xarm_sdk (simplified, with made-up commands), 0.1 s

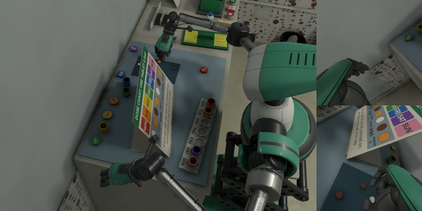R 557 -369 78, -1 0 -100, 20 98 0, 16, tips 17 25 106, 17 67 107, 6 44 74, -10 40 66, -21 39 59. L 532 380 212, 0 0 -100, -100 0 0, 96, tips 15 12 123, 21 -106 124, 4 -106 125, -13 -107 122, -28 -104 102. Base. Camera 335 755 1172, 13 -59 -79, -97 -25 2
right.set_servo_cartesian([556.9, -368.6, 77.9, 179.9, -0.7, 168.3])
right.set_gripper_position(140)
right.move_thumb(16.8, 24.8, 106.1)
right.move_index(17.2, 67.4, 107.4)
right.move_middle(6.2, 43.7, 73.8)
right.move_ring(-9.6, 40.1, 65.9)
right.move_little(-21.2, 38.9, 59.2)
left.set_servo_cartesian([531.9, 379.9, 212.5, 179.8, 0.0, -90.0])
left.set_gripper_position(850)
left.move_thumb(15.1, 12.0, 123.1)
left.move_index(21.1, -105.7, 124.2)
left.move_middle(4.0, -106.2, 125.3)
left.move_ring(-12.5, -106.9, 121.5)
left.move_little(-28.1, -104.4, 102.2)
base.move(0.0, 0.0, 0.0)

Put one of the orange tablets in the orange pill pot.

right.set_servo_cartesian([588.4, -391.5, 65.3, 180.4, -0.1, 163.7])
right.set_gripper_position(139)
right.move_thumb(16.9, 25.2, 105.9)
right.move_index(17.1, 68.3, 107.6)
right.move_middle(6.2, 44.3, 74.2)
right.move_ring(-9.6, 39.6, 66.2)
right.move_little(-20.9, 39.0, 58.9)
left.set_servo_cartesian([532.1, 380.1, 212.3, 179.8, 0.0, -90.0])
